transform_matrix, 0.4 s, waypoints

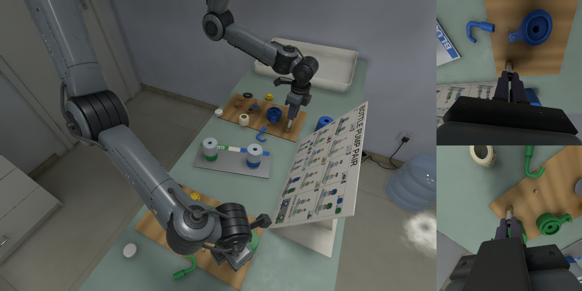R 494 -281 102, 0 0 -100, -99 16 0, 11. L 333 297 102, 0 0 -100, -1 100 0, 11. Base. Camera 595 -400 724, -46 46 -76, 73 68 -4
right matrix: -0.164 -0.986 0.003 0.494 -0.986 0.164 -0.002 -0.281 0.001 -0.003 -1.000 0.102; gripper: 0.011
left matrix: -1.000 -0.014 0.000 0.333 -0.014 1.000 0.000 0.297 0.000 0.000 -1.000 0.102; gripper: 0.011
base: 0.000 0.000 0.000

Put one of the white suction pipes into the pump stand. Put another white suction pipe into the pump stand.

right matrix: -0.147 -0.989 -0.003 0.489 -0.989 0.147 0.004 -0.282 -0.004 0.004 -1.000 0.136; gripper: 0.000
left matrix: -1.000 -0.014 0.000 0.333 -0.014 1.000 -0.001 0.296 0.000 -0.001 -1.000 0.127; gripper: 0.000
